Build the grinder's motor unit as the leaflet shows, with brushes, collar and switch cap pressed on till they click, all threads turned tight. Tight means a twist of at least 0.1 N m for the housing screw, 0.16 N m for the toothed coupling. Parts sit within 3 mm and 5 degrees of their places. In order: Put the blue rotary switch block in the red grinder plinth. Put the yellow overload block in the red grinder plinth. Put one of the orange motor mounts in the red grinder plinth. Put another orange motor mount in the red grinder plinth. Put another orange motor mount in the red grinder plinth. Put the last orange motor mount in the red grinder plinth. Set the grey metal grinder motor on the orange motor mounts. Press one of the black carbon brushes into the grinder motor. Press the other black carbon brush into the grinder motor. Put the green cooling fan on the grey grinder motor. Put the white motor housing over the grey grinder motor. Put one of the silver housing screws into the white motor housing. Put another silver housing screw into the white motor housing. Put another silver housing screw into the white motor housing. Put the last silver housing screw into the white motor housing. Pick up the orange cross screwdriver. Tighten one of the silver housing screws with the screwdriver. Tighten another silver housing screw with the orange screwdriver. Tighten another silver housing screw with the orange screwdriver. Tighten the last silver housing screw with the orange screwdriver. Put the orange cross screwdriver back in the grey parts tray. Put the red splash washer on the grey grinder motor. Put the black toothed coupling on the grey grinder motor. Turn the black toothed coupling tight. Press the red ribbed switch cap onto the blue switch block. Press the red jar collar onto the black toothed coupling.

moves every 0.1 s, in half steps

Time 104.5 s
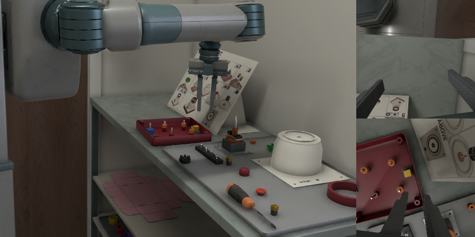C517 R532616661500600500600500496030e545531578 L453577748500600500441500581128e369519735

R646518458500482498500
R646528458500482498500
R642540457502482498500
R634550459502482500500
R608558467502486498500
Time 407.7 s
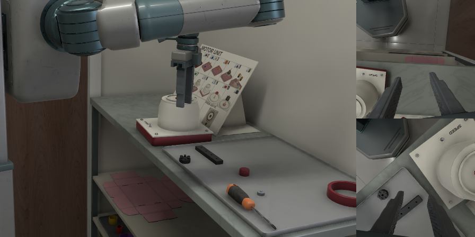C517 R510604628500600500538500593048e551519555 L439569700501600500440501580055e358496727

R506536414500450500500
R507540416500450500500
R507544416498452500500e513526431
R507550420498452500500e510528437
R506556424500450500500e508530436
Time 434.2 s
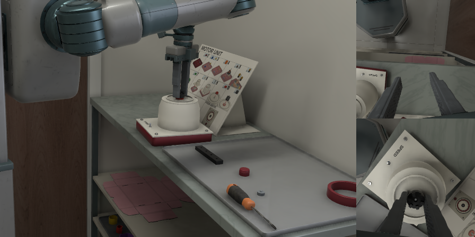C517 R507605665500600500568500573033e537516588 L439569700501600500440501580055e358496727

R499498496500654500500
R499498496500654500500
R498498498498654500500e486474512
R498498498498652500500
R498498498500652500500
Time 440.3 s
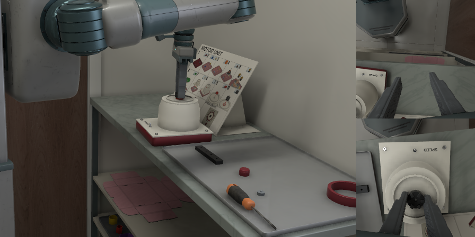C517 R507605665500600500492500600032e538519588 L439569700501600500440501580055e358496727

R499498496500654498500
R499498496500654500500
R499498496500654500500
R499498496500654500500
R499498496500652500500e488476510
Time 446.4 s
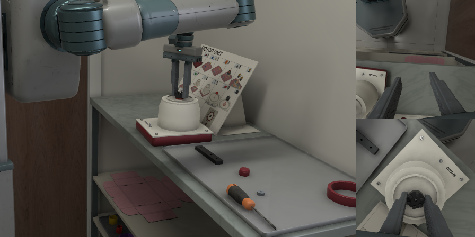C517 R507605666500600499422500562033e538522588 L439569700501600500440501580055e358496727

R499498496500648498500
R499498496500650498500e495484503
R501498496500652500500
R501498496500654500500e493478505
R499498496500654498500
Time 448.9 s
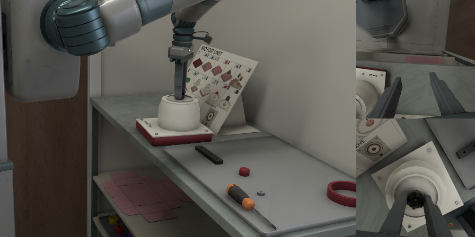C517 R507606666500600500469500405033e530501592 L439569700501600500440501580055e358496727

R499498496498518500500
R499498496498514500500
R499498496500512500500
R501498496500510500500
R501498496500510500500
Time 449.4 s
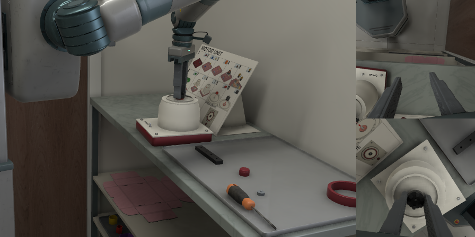C517 R507606665500600500461500408033e529500592 L439569700501600500440501580055e358496727

R501498496500510500500
R501498496500512500500
R499498496500512500500
R498498498498512500500
R498498498498510500500
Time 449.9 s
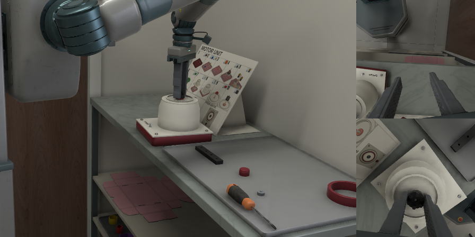C517 R507606665500600500455500411033e529500592 L439569700501600500440501580055e358496727

R498498498500512500500
R498498498500516500500
R498498498500522500500
R498498498500500500500
hold
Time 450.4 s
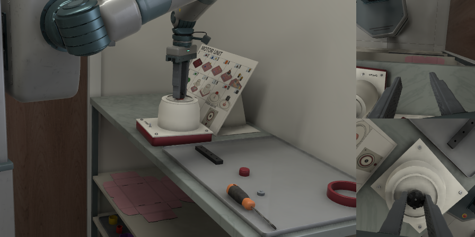C517 R507606666500600500448500414033e528499593 L439569700501600500440501580055e358496727

hold
R501498496
hold
R501498496500496500510
R501498496500498500509
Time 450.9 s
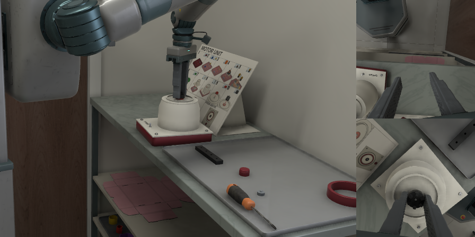C517 R507606665500600500451500413043e529499593 L439569700501600500440501580055e358496727

hold
hold
R498498498
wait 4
R499498494
hold
hold
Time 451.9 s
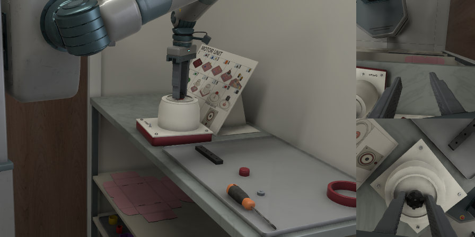C517 R507605665500600500452500412042e529499593 L439569700501600500440501580055e358496727

hold
hold
R500480498
R501464496
R504450487502498500500
R511450474500494500500
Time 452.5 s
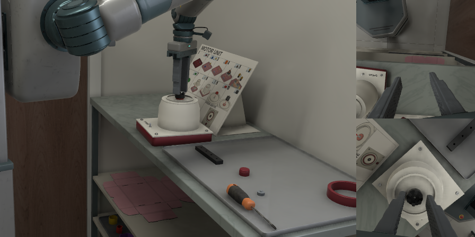C517 R507601664500600500452500412042e529497591 L439569700501600500440501580055e358496727

R528462446500482500500
R543478420500470500500
R557496401500458500500
R561510389500454500500
R564520386500450500500
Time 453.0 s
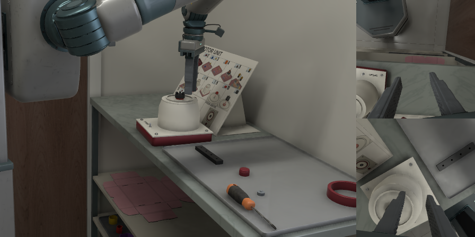C517 R516598649500600500473500404042e537494576 L439569700501600500440501580055e358496727

R562526385500450500500
R562532385500448500500
R562534385498448500500e541524396
R562538385498448500500
R561538387498450500500
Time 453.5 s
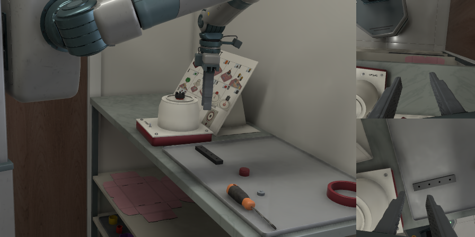C517 R529605627500600500508500400042e546499554 L439569700501600500440501580055e358496727

R561542387500450500500
R561544389500450500500e530552383
R561546389500450500500e526566379
R561546389500448500500
R561548391500448500500
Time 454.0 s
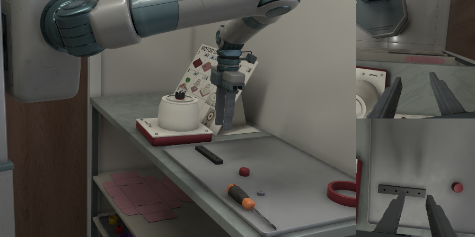C517 R541614605500600501542501409042e552509531 L439569700501600500440501580055e358496727

R561550391500448500500e506572387
R558554393500450498500e500568388
R558556395498450498500
R550558405498458498500e492554413
R541556422500466500500e491560427
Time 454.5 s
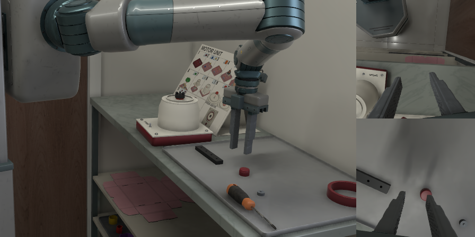C517 R552625585500600500569500428042e552521509 L439569700501600500440501580055e358496727

R528542448500478500500e494550454
Re496532475
hold
hold
hold
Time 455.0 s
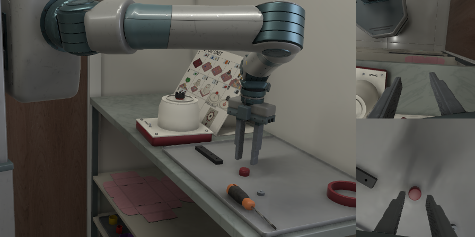C517 R555629580500600500574500433042e551527502 L439569700501600500440501580055e358496727

hold
hold
hold
R498498502
hold
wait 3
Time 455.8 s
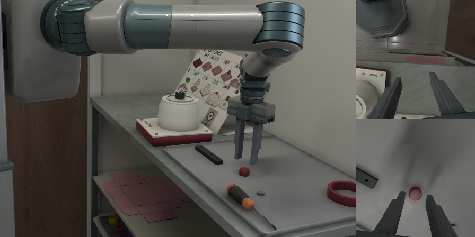C517 R555629581500600500574500433042e551527503 L439569700501600500440501580055e358496727

R498518500
R498538500
R498552498
R498552498
R498538498
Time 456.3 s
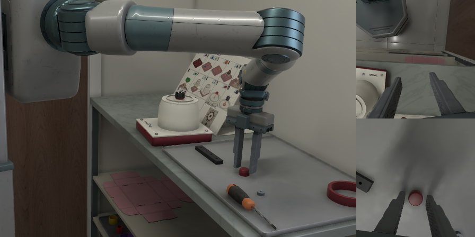C517 R555637581500600500574500433042e551530504 L439569700501600500440501580055e358496727

hold
hold
R498500500500500498476
hold
hold
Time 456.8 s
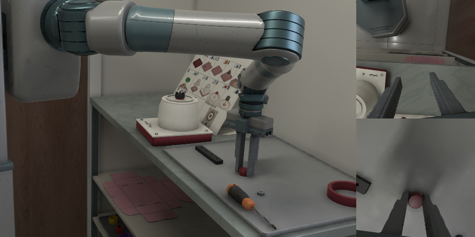C517 R555638581500600500574500433029e552532505 L439569700501600500440501580055e358496727

hold
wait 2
R496480501
R488462508
R466448530e505472529
R441444554
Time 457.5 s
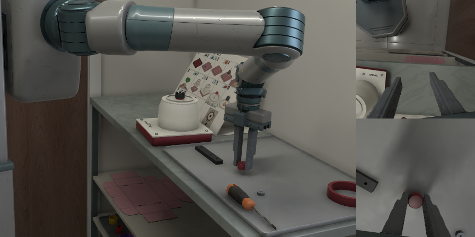C517 R552633583501600501574500433029e552530505 L439569700501600500440501580055e358496727

R417450578498500502500
R401458594
R392468602e514482623
R388476603e511486630
R387480605e503488641
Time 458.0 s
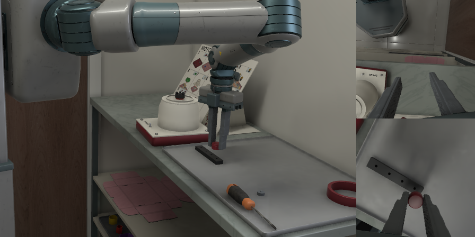C517 R533626602500600499574499433029e554525525 L439569700501600500440501580055e358496727

R388484603e496494642
R387488605e490498643
R387488605e482502645
R387492605e473504648
R387492605e465506646
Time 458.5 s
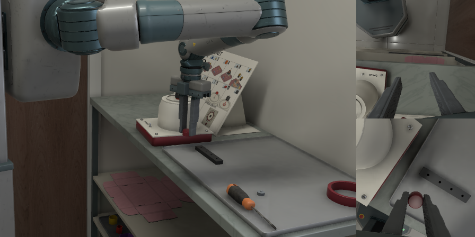C517 R512624624500600499574499433029e552524554 L439569700501600500440501580055e358495727

R388494603e455508646
R387494605e447510643
R388498603e440514639
R389498604e435512630
R398498593
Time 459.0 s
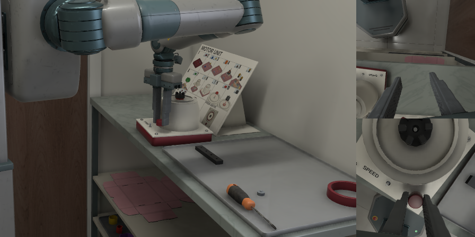C517 R490624645500600499574499433029e542526582 L439569700501600500440501580055e358495727

R412498581
R439496554
R466498528
hold
hold
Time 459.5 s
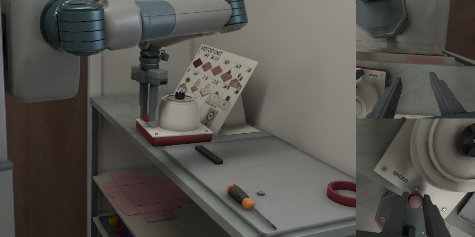C517 R480624654500600499574499433029e534527595 L439569700501600500440501580055e358496727

hold
hold
hold
R502498500
R508500503
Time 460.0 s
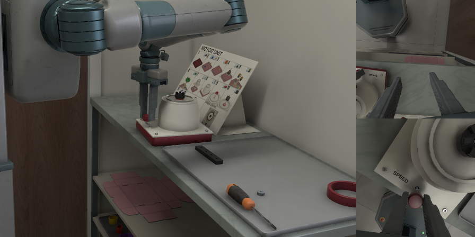C517 R480624654500600499574500433029e534527595 L439569700501600500440501580055e358496727

R509500506502500500500
R511502508
R510502510
R511504508
R507506505
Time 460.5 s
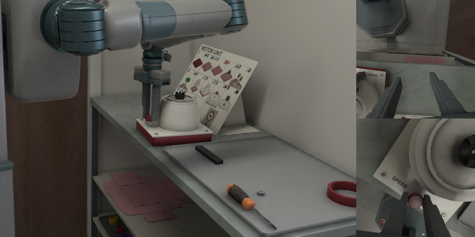C517 R483624656500600500574500433029e534528595 L439569700501600500440501580055e358496727

R504510503
R502512500
R500512498
R500512498
R498512498
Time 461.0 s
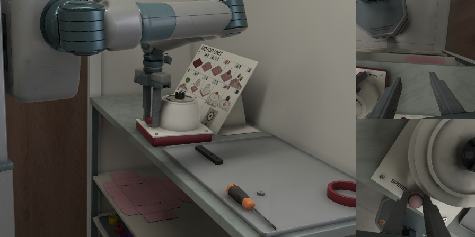C517 R483627657500600500574500433029e534530595 L439569700501600500440501580055e358496727

R498514498
R499514496
R501510496
hold
hold
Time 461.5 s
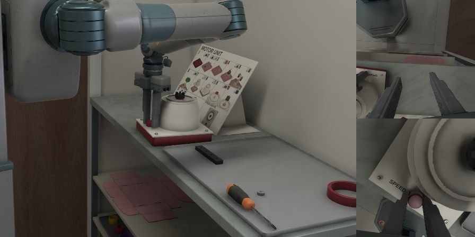C517 R483629657500600500574500433029e534531596 L439569700501600500440501580055e358496727

R498500498
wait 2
R498506498
R498514498
R498522498
R500528498
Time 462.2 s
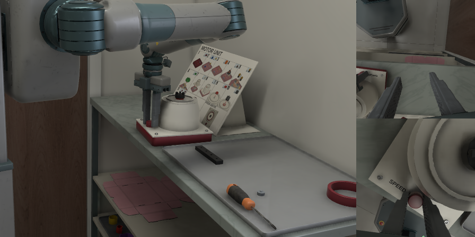C517 R483630657500600500574500433029e534532596 L439569700501600500440501580055e358496727

hold
hold
R500524498
hold
hold
hold
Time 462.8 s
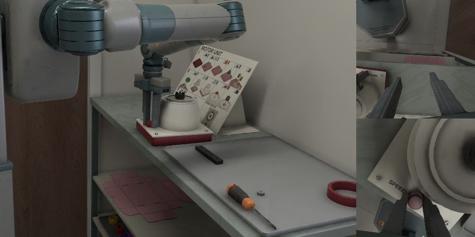C517 R483631657500600500574500433028e534533596 L439569700501600500440501580055e358496727

R498512498
R498506498
R498498498
R498492498
R498490498
hold
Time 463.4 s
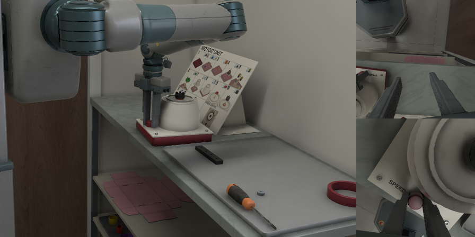C517 R483630657500600500574500433028e534532596 L439569701501600500440501580055e358496727

hold
hold
hold
R498496498502500500510
hold
hold
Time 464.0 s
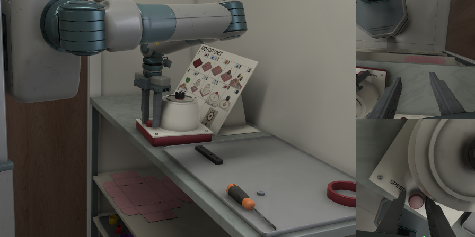C517 R483629657500600500574500433038e534532596 L439569700501600500440501580055e358496727

hold
hold
R500500498
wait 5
R501498496
hold
hold
R501480496
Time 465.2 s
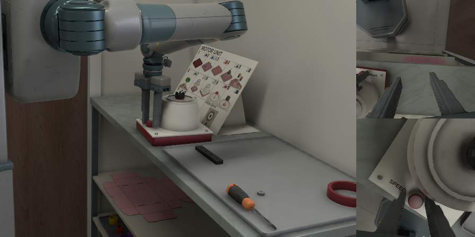C517 R483629657500600501574501433038e534532595 L439569700501600500440501580055e358496727

R501464494
R499450484e504460491
R504450466e512458478
R527454442e529460450
R556462419
